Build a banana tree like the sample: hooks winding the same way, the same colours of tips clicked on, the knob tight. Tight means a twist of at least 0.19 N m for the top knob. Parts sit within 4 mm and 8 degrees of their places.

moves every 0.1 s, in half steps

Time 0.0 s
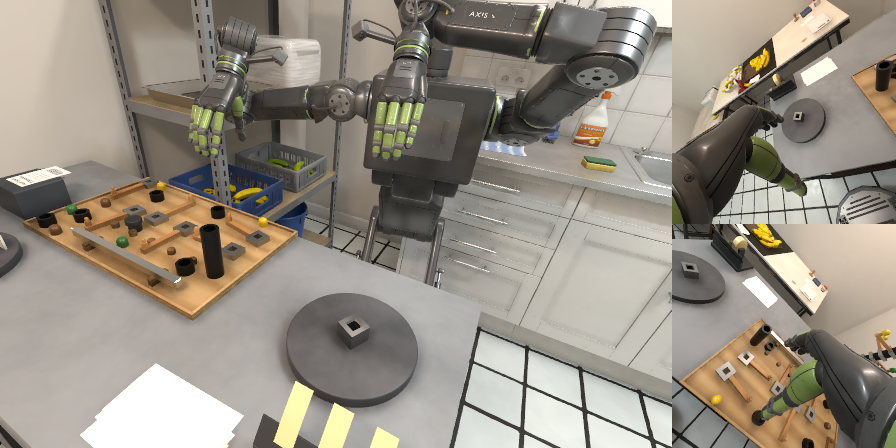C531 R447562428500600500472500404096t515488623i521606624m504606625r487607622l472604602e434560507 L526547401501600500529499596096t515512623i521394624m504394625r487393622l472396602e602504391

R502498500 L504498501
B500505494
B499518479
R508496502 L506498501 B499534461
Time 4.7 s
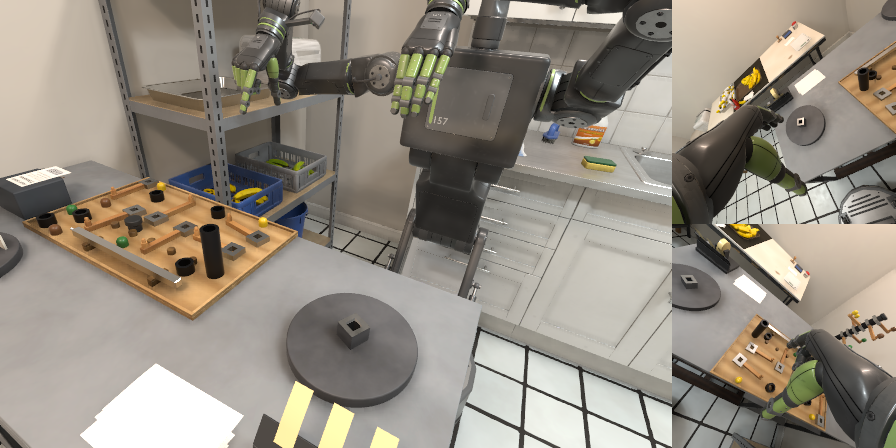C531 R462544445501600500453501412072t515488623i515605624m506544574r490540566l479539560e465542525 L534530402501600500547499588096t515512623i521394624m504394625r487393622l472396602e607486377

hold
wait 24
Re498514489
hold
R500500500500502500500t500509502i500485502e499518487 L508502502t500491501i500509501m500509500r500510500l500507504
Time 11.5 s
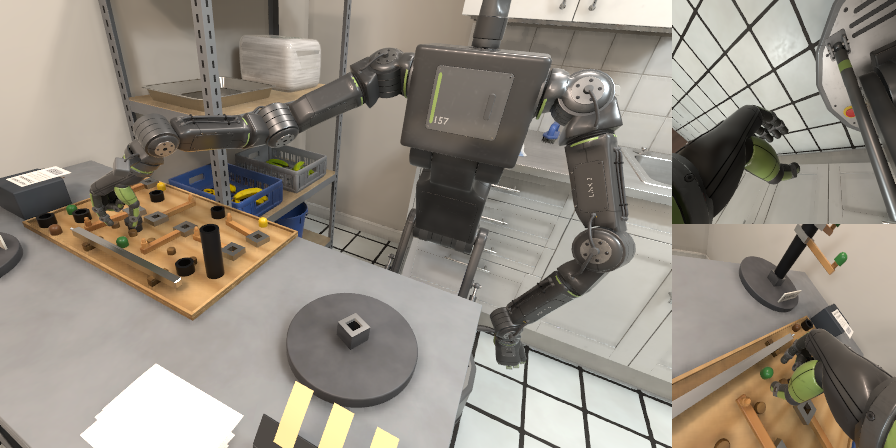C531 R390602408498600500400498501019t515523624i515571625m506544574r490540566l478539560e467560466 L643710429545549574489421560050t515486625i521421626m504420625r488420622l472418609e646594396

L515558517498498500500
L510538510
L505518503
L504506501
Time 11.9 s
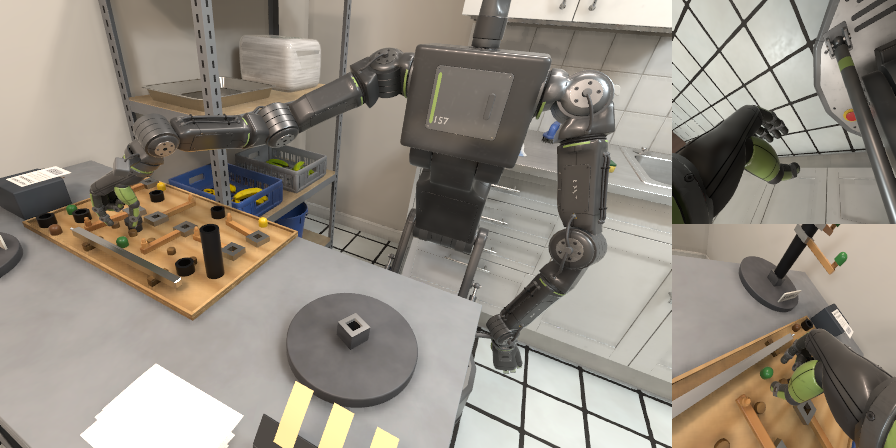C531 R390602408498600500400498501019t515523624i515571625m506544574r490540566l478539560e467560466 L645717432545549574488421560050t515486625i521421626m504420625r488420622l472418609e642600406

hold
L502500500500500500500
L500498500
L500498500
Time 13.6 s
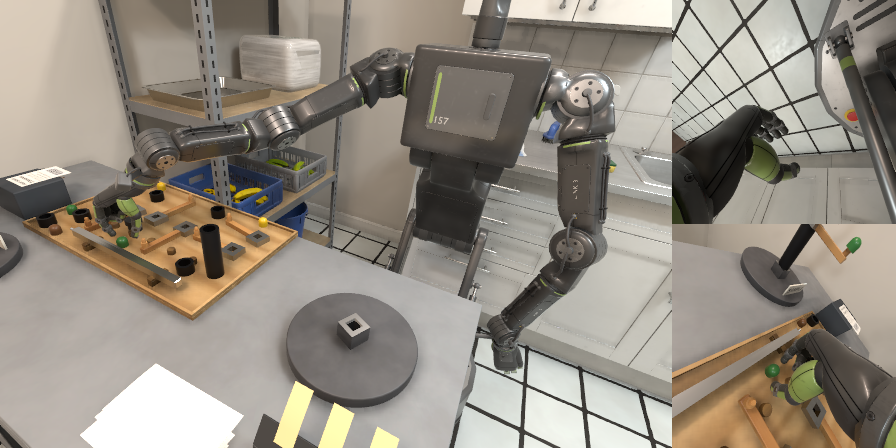C531 R389611409498600500400498501019t515523624i515571625m506544574r490540566l478539560e469562464 L645717431545549574488421560050t515486625i521421626m504420625r488420622l472418609e642600406

R504522501
R504510501
hold
R502500502
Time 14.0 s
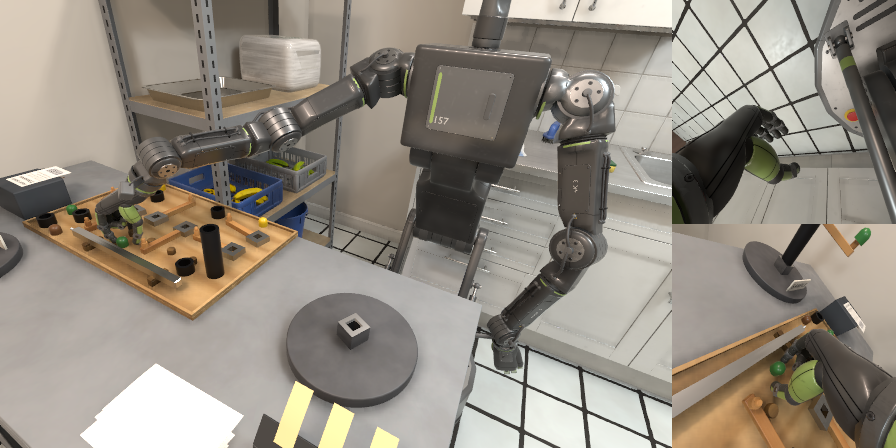C531 R389614409498600500400498501019t515523624i515571625m506544574r490540566l478539560e469563464 L645717431545550574488421560050t515486625i521421626m504420625r488420622l472418609e642600406

hold
hold
R501490494500500502500
R500482490500502502500t500506500i499495500
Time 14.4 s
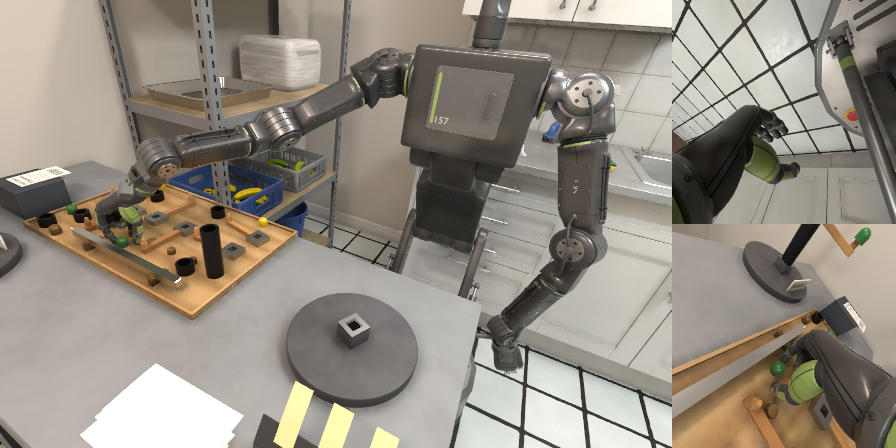C531 R389614408498600500400498501020t515522624i515571625m506544574r490540566l478539560e469562463 L645717431545549574488421560050t515486625i521421626m504420625r488420622l472418609e642600406

R502484492
R502492498t500506500i500495500
Rt500505500i501494500
Rt500504500i501494500
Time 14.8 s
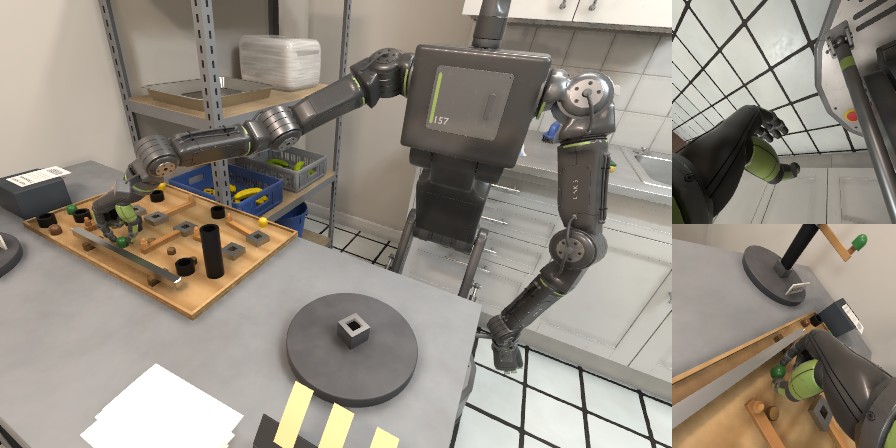C531 R389612407497600500400497502010t515529624i515565626m506544574r490540566l478539560e469561462 L645717431545549574488421560050t515486625i521421626m504420625r488420622l472418609e642600406

Rt500504500i500494500
Rt501506498i501494498
Rt502520493i503481492m500500498r500500498l501500498
Rt504533485i506469484m500500497r500500497
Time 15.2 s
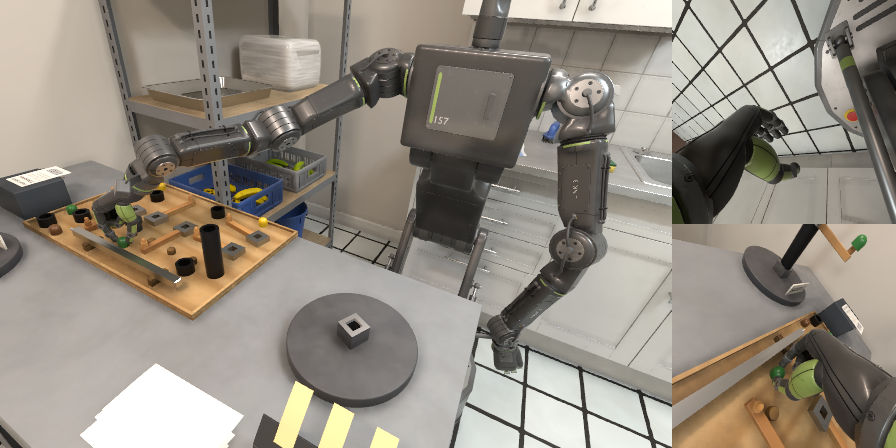C531 R389612407497600500400497502007t515531624i516562626m506544574r490540566l478539560e469561462 L645717431545549574488421560050t515486625i521421626m504420625r488420622l472418609e642600406

Rt505536483i507466482m500500497l501500497
Rt504536483m500500497r500500497
Rt504535483m500500497r500500497l501500497
R502492500m500500497r500500497
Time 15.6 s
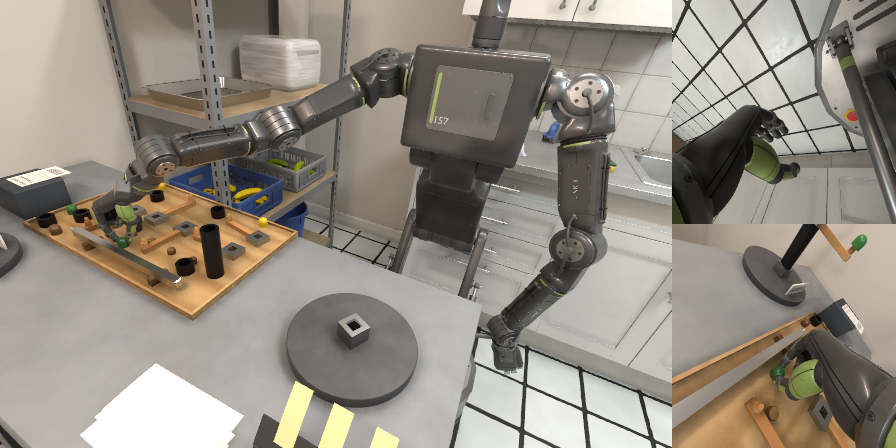C531 R389612407497600500400497502004t515533624i516560625m506544570r490540562l479539557e469561462 L645717431545550574488421560050t515486625i521421626m504420625r488420622l472418609e642600406

R504484501m500500497r500500497l500500498
R505468503m500500497r500500497l500500498
R509454506
R520444512m500500497r500501498l500501498
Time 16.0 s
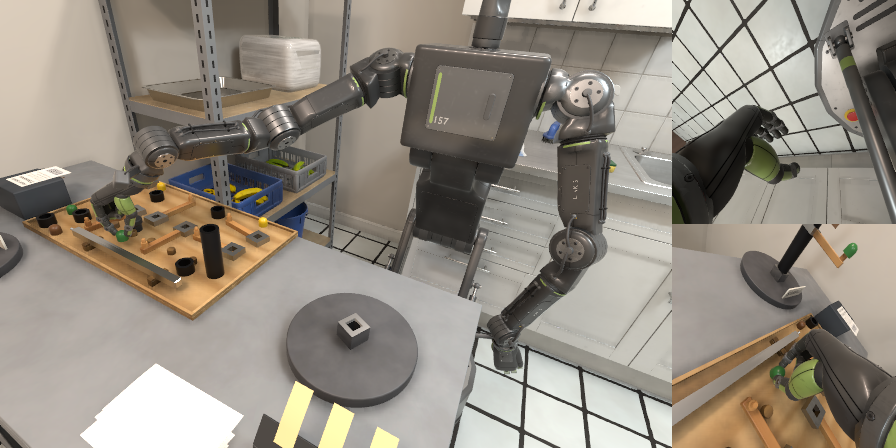C531 R389606408497600500400497502004t515533624i516560625m506544566r491540559l479539553e468561464 L645717431545549574488421560050t515486625i521421626m504420625r488420622l472418609e642600406

R538442522
R558450534e489520573
R575460544m500501498r499501499l500501499
R584468550
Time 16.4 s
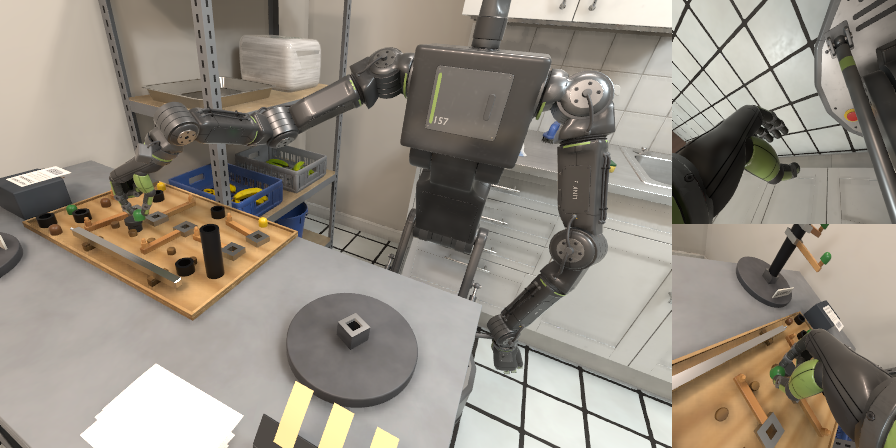C531 R401596414497600500400497502004t515533624i516560625m506544564r490541557l479541552e466565479 L645717431545549574488421560050t515486625i521421626m504420625r488420622l472418609e642600405

R589472553
R591478552r500501499l500501499
R590484551
R586498550
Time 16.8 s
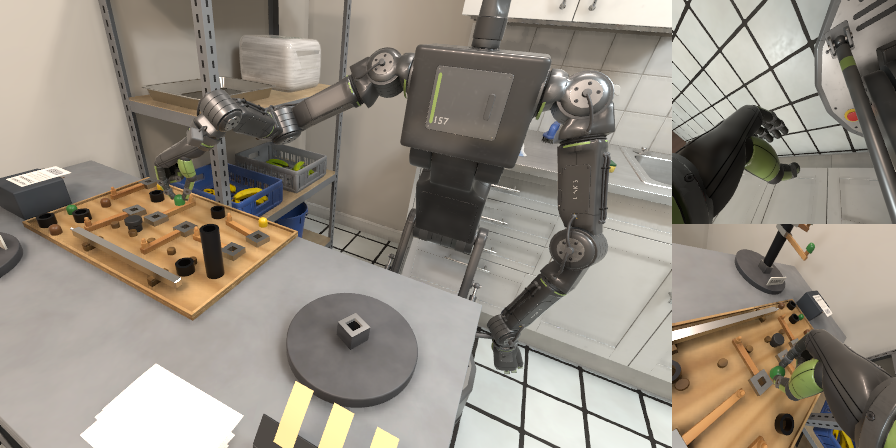C531 R419592426496600500400496502005t515533624i516560625m506545563r490542556l478542551e467568496 L645717431545550574488421560050t515486625i521421626m504420625r488420622l472418609e642600405

R582514548
R571528541e515504558
R558534534
R542530525
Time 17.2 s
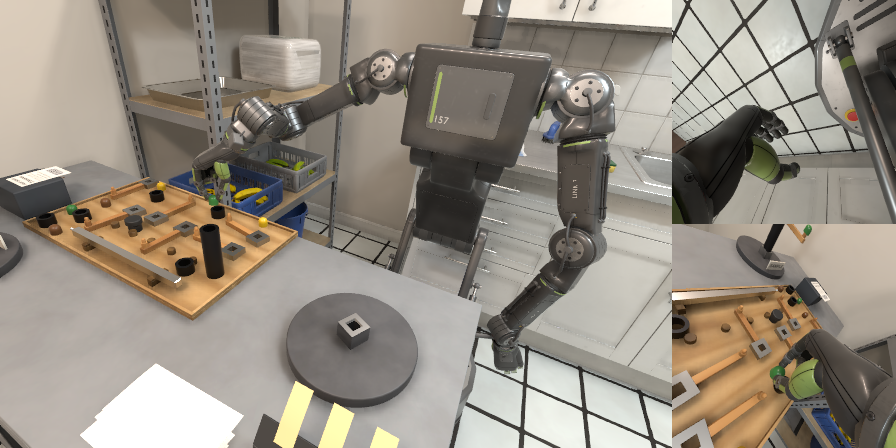C531 R433596434497600500400497502005t515533624i516560625m506545563r490542556l478542551e470570508 L645717431545550574488421560050t515486625i521421626m504420625r488420622l472418609e641600406

R527522516
R513508507
R506502501
hold
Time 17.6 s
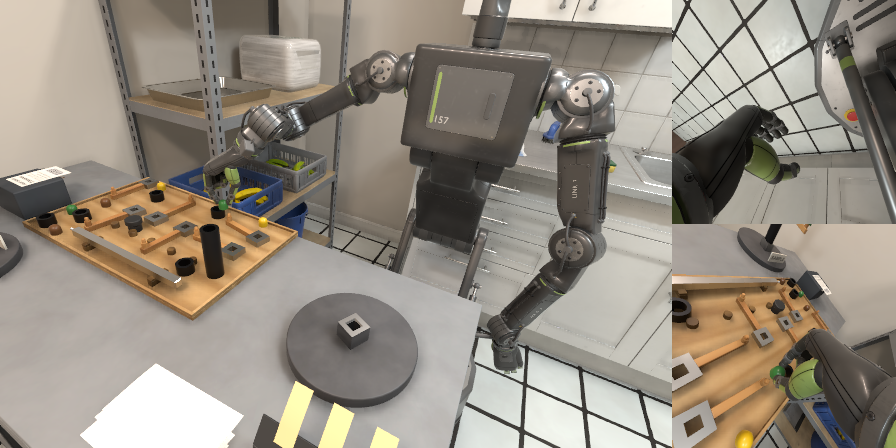C531 R438601437497600500400497502005t515533624i516560625m506545563r490542556l478542551e472571511 L645717431545550574488421560050t515486625i521421626m504420625r488420622l472418609e641600406

hold
R506500499
R511504498
R515506497
